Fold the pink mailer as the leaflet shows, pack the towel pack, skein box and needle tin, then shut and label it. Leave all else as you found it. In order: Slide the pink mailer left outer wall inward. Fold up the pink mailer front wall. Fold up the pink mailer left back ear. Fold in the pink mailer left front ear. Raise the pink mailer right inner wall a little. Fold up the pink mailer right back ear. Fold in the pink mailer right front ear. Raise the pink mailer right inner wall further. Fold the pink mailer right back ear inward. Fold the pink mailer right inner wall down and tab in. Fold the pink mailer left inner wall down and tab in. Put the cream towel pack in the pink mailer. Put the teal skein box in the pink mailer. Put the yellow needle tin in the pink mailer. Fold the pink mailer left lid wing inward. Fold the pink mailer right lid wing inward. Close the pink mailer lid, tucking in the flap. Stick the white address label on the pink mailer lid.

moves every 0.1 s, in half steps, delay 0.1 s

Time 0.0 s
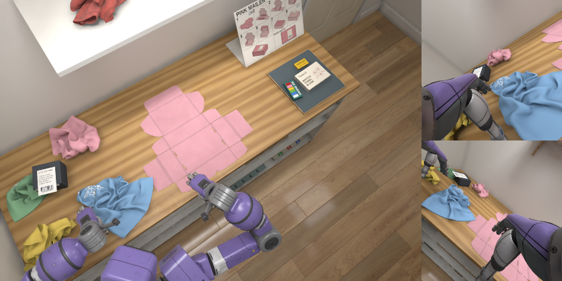C567 R494794320500600500432500574096t515488623i521606624m504606625r487607622e556801282 L396811297500600500568500426096t515512623i521394624m504394625r487393622e357769227

hold
R500496500 L500496500
R500488500e495498513 L500486500e499508506
R500476498e492490519 L500472498e498508510
R500462498e492478519 L502462500e500500510
R500452498e492468519 L502454500e503488507
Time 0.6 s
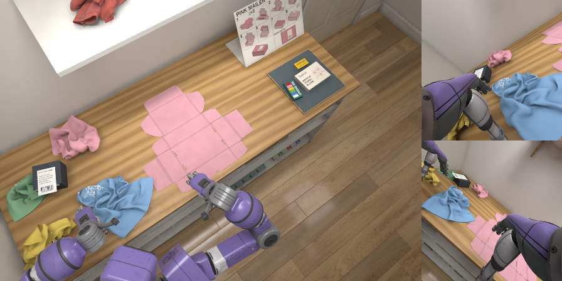C567 R494789320500600500432500574096t515488623i521606624m504606625r487607622e554799285 L396805297500600500568500426096t515512623i521394624m504394625r487393622e356770229

R502444500500500500500e486462526 L500446500e505482507
R500444500e487460524 L498444500e505478505
R500446500e490458518 L500446500e507472504
R500454500e494460509 L500454500502500502500e506474501
R500460500e497464505 L500460500e504478501
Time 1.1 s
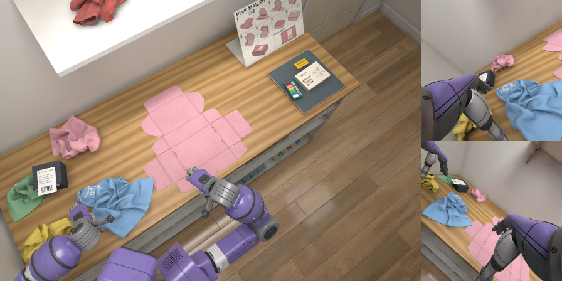C567 R495775320500600500432500574096t515488623i521606624m504606625r487607622e552788290 L396792297500600500568501426096t515512623i521394624m504394625r487393622e358764230

R498460500e496464507 L500460500e504476501
R500460500e496464507 L500460500e505474503
R500458500e497464505 L500458500e506472501
R500456500e497460505 L500456500e506470501
R500454500e497458505 L500454500e506470501
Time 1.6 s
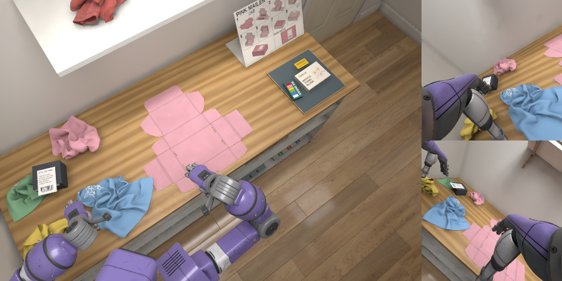C567 R495765320500600500432500574096t515488623i521606624m504606625r487607622e551778292 L396781297499600501568501426096t515512623i521394624m504394625r487393622e359757230

R500452502502500500500e497456503 L500454500e508470502
R500450502e497454503 L502452500e508468502
R500454500e497456503 L500454500e508470502
R500458500e497460503 L500458500e508476502
R500464500e497464503 L500464500e508484502
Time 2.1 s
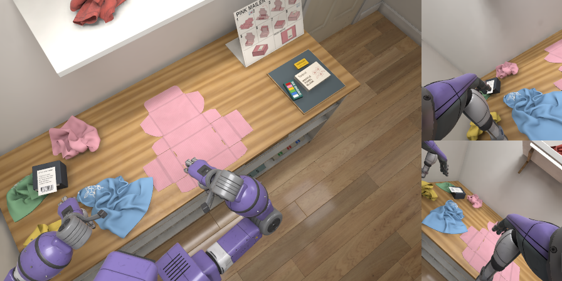C567 R495753320500600501432499574096t515488623i521606624m504606625r487607622e550767293 L396769297499600501568501426096t515512623i521394624m504394625r487393622e361749231

R498472500498500500500e498470502 L500474502e508490502
R498484502e500480500 L498486502498500498500e508500502
Re498492500 L500498502e505508503
Le502512502
hold
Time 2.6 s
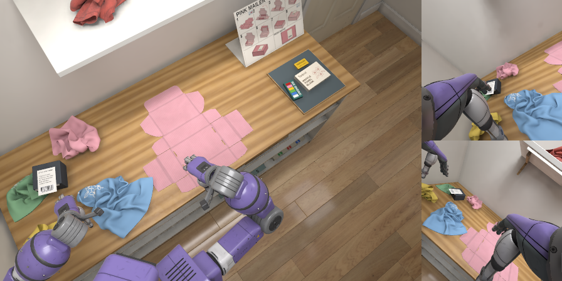C567 R494749320500600500432500574096t515488623i521606624m504606625r487607622e550763293 L396766297500600500568500426096t515512623i521394624m504394625r487393622e363750231

hold
hold
R500500500 B499499500
B495493499
B489485498
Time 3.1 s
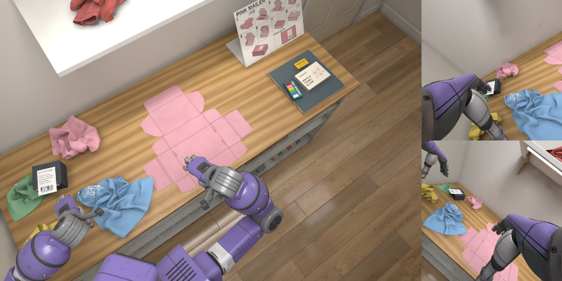C567 R494749320500600500432500574096t515488623i521606624m504606625r487607622e550763293 L396766297500600500568500426096t515512623i521394624m504394625r487393622e363750231

B483477497
B479471496
L504498499 B477469496
B477469496
B480473496
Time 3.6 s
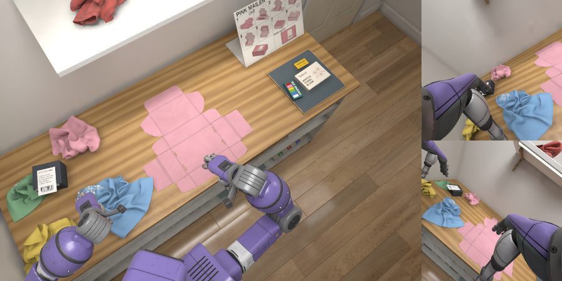C567 R514749322500600500433500574096t515488623i521606624m504606625r487607622e569763294 L415766300500600500567500425096t515512623i521394624m504394625r487393622e382750234

B485480497
B492488498
hold
B500498500
B500496500
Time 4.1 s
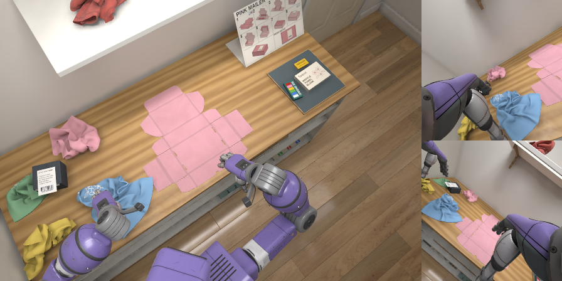C567 R522749322500600500434500575096t515488623i521606624m504606625r487607622e577763294 L423766301500600500566500425096t515512623i521394624m504394625r487393622e389750236

B499492499
B499489498
B499486498
B499483498
B498481498
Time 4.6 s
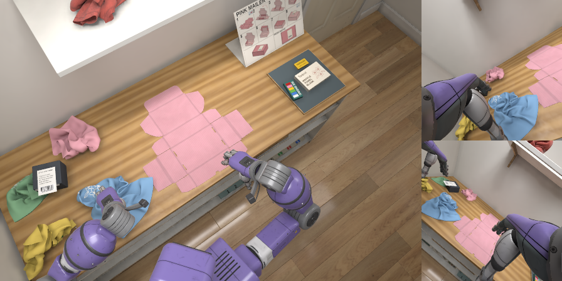C567 R527749326500600500434500575096t515488623i521606624m504606625r487607622e582763298 L428766305500600500566500425096t515512623i521394624m504394625r487393622e394750240

B498478498
B498476497
B498473497
B497471497
B497469497
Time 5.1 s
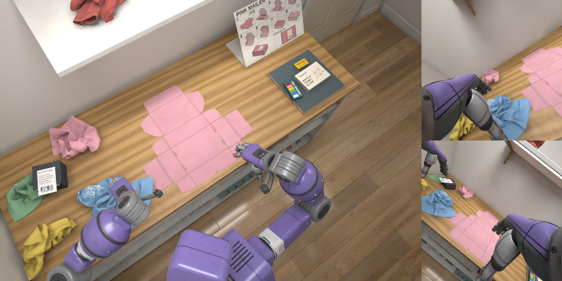C567 R539749333500600500435500576096t515488623i521606624m504606625r487607622e594763304 L439766313500600500565500424096t515512623i521394624m504394625r487393622e405750249

B497467496
B497465495
B497464495
B497463496
B497461496
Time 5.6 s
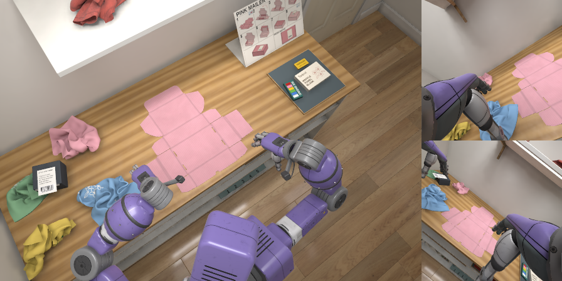C567 R556749343500600500436500577096t515488623i521606624m504606625r487607622e610763313 L456766324500600500564500423096t515512623i521394624m504394625r487393622e420750261

B497460496
B497459495
B497458495
B496458495
B496458495
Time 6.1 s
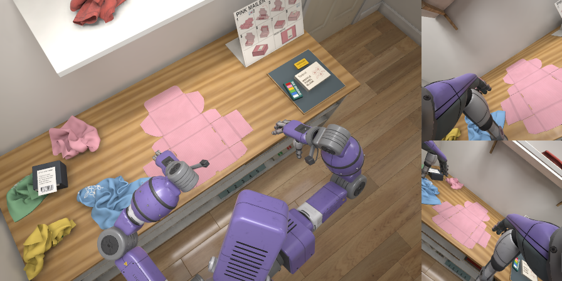C567 R573749353500600500437500578096t515488623i521606624m504606625r487607622e625763322 L473766336500600500563500422096t515512623i521394624m504394625r487393622e434750272

B496458495
B497457495
B497458495
B497459495
B496459495
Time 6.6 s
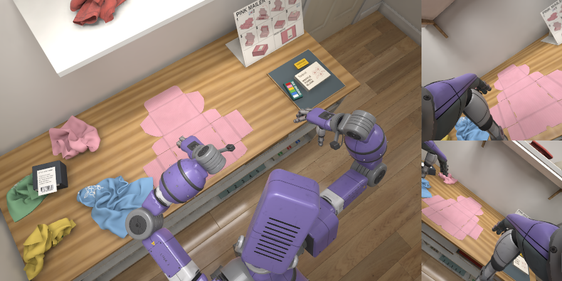C567 R595749366500600500439500579096t515488623i521606624m504606625r487607622e648763334 L495766351500600500561500421096t515512623i521394624m504394625r487393622e457750288

B496460495
B497462495
B497463496
B497464496
B497466496
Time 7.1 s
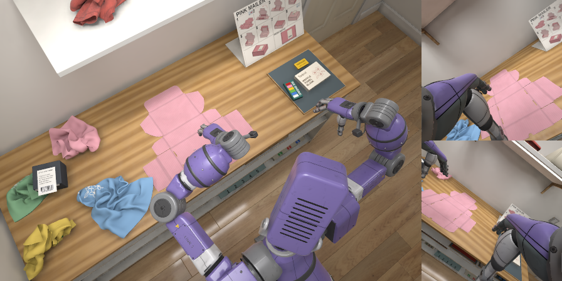C567 R613749376500600500440500580096t515488623i521606624m504606625r487607622e666763343 L513766362500600500560500420096t515512623i521394624m504394625r487393622e474750300

B498468496
B498470497
B498472497
B498474497
B498477497
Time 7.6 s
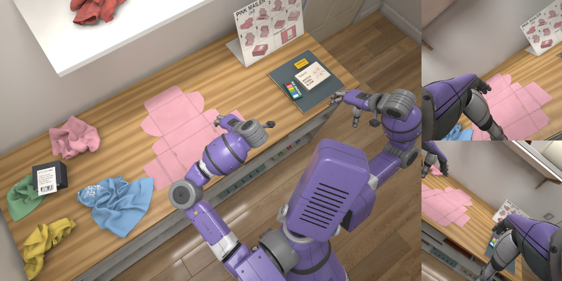C567 R628749383500600500441500581096t515488623i521606624m504606625r487607622e680763350 L527766371500600500559500419096t515512623i521394624m504394625r487393622e487750310

B498480498
B498482498
B499485498
B499488498
B499491499
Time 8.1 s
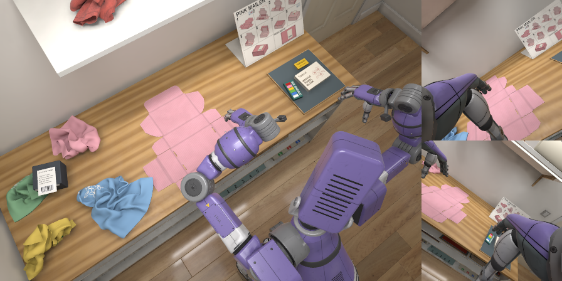C567 R636749388500600500442500581096t515488623i521606624m504606625r487607622e688763354 L536766376500600500558500419096t515512623i521394624m504394625r487393622e495750315

B499493499
hold
B503497500
B510492500
B519484499
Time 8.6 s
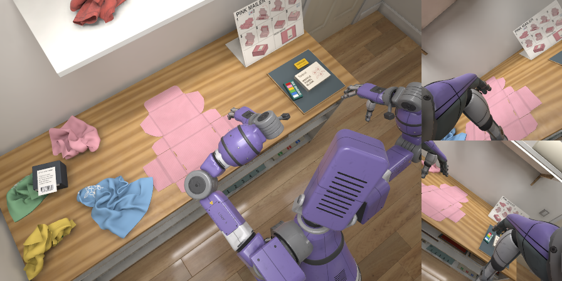C567 R638749389500600500442500581096t515488623i521606624m504606625r487607622e690763357 L537765378500600500558500419096t515512623i521394624m504394625r487393622e497750318

B528476497
B535470497
B538467497
B538468497
B534471497
